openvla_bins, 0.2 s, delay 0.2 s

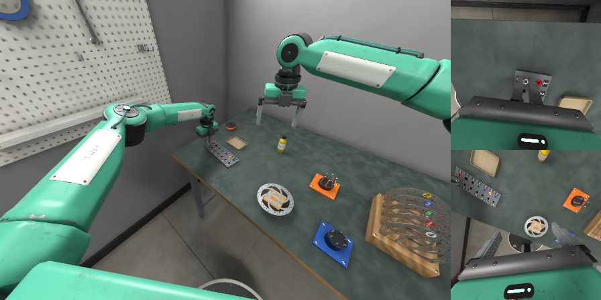R 176 -97 519, 0 75 66, 99 9 -10, 110. L -95 -40 861, 0 74 67, 78 -42 47, 13. Camera 572, 0 -75 -67

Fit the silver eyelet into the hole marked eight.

128 128 128 128 128 128 255 128 129 128 128 128 128 0
